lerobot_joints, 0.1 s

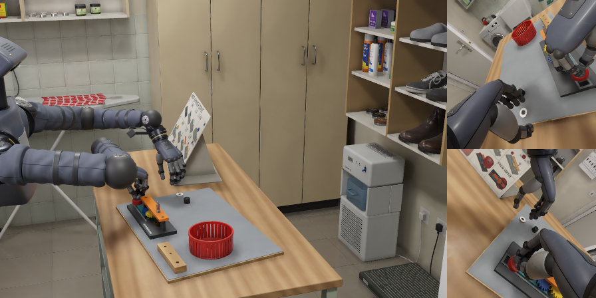R joints 84 12 -98 114 43 -81 88, 436 81 64, 2 1 -100, 94 35 2, 0, tips 13 42 124, 23 50 125, 5 50 124, -10 43 56, -22 41 51. L joints 65 50 -65 97 87 -62 -19, 552 171 81, 0 0 -100, -51 86 0, 45, tips 15 -17 124, 21 -77 126, 4 -77 125, -12 -78 122, -27 -80 109. Torso joints 683. Base. Camera 399 -1708 828, 18 93 -32, 98 -19 -1
{"right_j1.pos": 84.3, "right_j2.pos": 12.3, "right_j3.pos": -97.6, "right_j4.pos": 114.3, "right_j5.pos": 43.2, "right_j6.pos": -80.6, "right_j7.pos": 87.9, "right_grip.pos": 0, "right_thumb_x.pos": 13.5, "right_thumb_y.pos": 42.2, "right_thumb_z.pos": 123.5, "right_index_x.pos": 22.7, "right_index_y.pos": 49.5, "right_index_z.pos": 124.8, "right_middle_x.pos": 5.4, "right_middle_y.pos": 49.5, "right_middle_z.pos": 124.1, "right_ring_x.pos": -10.1, "right_ring_y.pos": 42.8, "right_ring_z.pos": 56.2, "right_little_x.pos": -22.0, "right_little_y.pos": 41.4, "right_little_z.pos": 51.2, "left_j1.pos": 65.2, "left_j2.pos": 50.0, "left_j3.pos": -64.8, "left_j4.pos": 97.4, "left_j5.pos": 86.6, "left_j6.pos": -62.0, "left_j7.pos": -18.8, "left_grip.pos": 47, "left_thumb_x.pos": 15.1, "left_thumb_y.pos": -16.8, "left_thumb_z.pos": 124.2, "left_index_x.pos": 20.9, "left_index_y.pos": -76.9, "left_index_z.pos": 125.5, "left_middle_x.pos": 4.2, "left_middle_y.pos": -76.6, "left_middle_z.pos": 125.4, "left_ring_x.pos": -12.4, "left_ring_y.pos": -77.7, "left_ring_z.pos": 121.7, "left_little_x.pos": -27.3, "left_little_y.pos": -79.6, "left_little_z.pos": 109.3, "t1.pos": 683.2, "forward.pos": 0.0, "left.pos": 0.0, "turn_left.pos": 0.0}

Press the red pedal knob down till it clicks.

{"right_j1.pos": 83.3, "right_j2.pos": 12.1, "right_j3.pos": -98.8, "right_j4.pos": 113.3, "right_j5.pos": 42.9, "right_j6.pos": -80.3, "right_j7.pos": 87.6, "right_grip.pos": 0, "right_thumb_x.pos": 16.7, "right_thumb_y.pos": 55.4, "right_thumb_z.pos": 119.1, "right_index_x.pos": 21.3, "right_index_y.pos": 43.3, "right_index_z.pos": 122.1, "right_middle_x.pos": 5.3, "right_middle_y.pos": 44.7, "right_middle_z.pos": 121.6, "right_ring_x.pos": -10.2, "right_ring_y.pos": 43.0, "right_ring_z.pos": 55.8, "right_little_x.pos": -21.6, "right_little_y.pos": 41.4, "right_little_z.pos": 52.0, "left_j1.pos": 65.4, "left_j2.pos": 49.7, "left_j3.pos": -64.7, "left_j4.pos": 96.6, "left_j5.pos": 87.0, "left_j6.pos": -62.4, "left_j7.pos": -19.3, "left_grip.pos": 47, "left_thumb_x.pos": 15.3, "left_thumb_y.pos": -16.0, "left_thumb_z.pos": 124.3, "left_index_x.pos": 20.9, "left_index_y.pos": -77.1, "left_index_z.pos": 125.5, "left_middle_x.pos": 4.1, "left_middle_y.pos": -77.2, "left_middle_z.pos": 125.4, "left_ring_x.pos": -12.4, "left_ring_y.pos": -77.7, "left_ring_z.pos": 121.6, "left_little_x.pos": -27.3, "left_little_y.pos": -79.7, "left_little_z.pos": 109.3, "t1.pos": 681.4, "forward.pos": 0.1, "left.pos": 0.0, "turn_left.pos": 0.0}
